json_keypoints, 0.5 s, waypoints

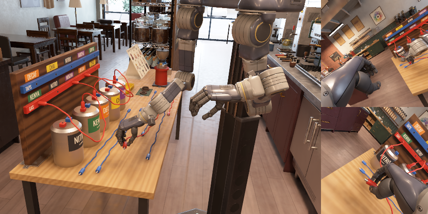R 434 -69 132, 12 -11 -99, 91 -38 15, 12, tips 15 35 124, 22 62 126, 4 61 126, -13 56 123, -28 57 109. L 291 269 397, 37 -31 -88, -78 41 -47, 26, tips 15 -26 124, 21 -67 126, 4 -67 125, -12 -68 122, -28 -69 110. Base. Camera 742 943 734, -39 -84 -37, -91 40 4
{"right": {"points": [419.5, -56.3, 250.6, 419.2, -63.2, 129.7, 448.1, -75.0, 134.5], "thumb": [15.2, 34.8, 123.8], "index": [22.1, 61.5, 125.8], "middle": [4.2, 61.3, 126.1], "ring": [-12.7, 56.2, 122.6], "little": [-28.0, 56.5, 109.4]}, "left": {"points": [246.8, 305.9, 502.4, 272.7, 278.7, 386.1, 308.8, 259.8, 407.8], "thumb": [15.0, -26.3, 124.2], "index": [21.0, -67.5, 125.7], "middle": [3.9, -67.5, 125.2], "ring": [-12.4, -67.8, 121.5], "little": [-27.6, -69.4, 109.6]}, "base": [0.0, 0.0, 0.000]}

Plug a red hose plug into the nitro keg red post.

{"right": {"points": [412.1, -41.1, 312.8, 426.0, -67.9, 196.2, 446.0, -68.5, 200.5], "thumb": [17.3, 55.9, 116.3], "index": [20.2, 48.1, 121.3], "middle": [4.5, 51.8, 122.3], "ring": [-12.7, 53.1, 121.6], "little": [-28.0, 55.5, 109.4]}, "left": {"points": [246.5, 305.8, 502.4, 272.6, 278.6, 386.2, 308.5, 259.8, 407.8], "thumb": [14.8, -25.9, 124.3], "middle": [3.7, -68.1, 125.4], "ring": [-12.3, -68.3, 121.0], "little": [-27.6, -69.5, 109.6]}, "base": [0.0, -0.1, 0.000]}
